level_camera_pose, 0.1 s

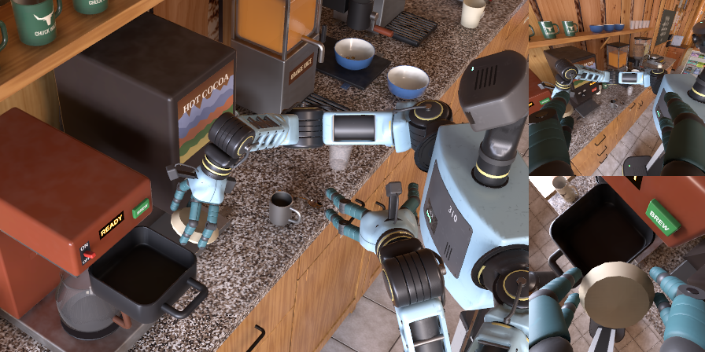R -106 1140 1095, -38 91 -16, -27 5 96, 84, tips 19 -51 132, 19 49 132, -19 57 131, -19 -57 131. L 206 863 883, -11 30 95, 99 -1 11, 112, tips 19 66 131, 19 -66 131, -19 -66 131, -19 66 131. Camera 1547, 3 68 74, 100 -4 0
R473785524462591484473505596084t500500500i500500500m500500500r500500500 L552716471489530595599499511112t500500500i500500500m500500500r500500500

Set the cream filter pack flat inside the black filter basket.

R464784511455589489479501598083t500499500i500500501m500492502r500508502
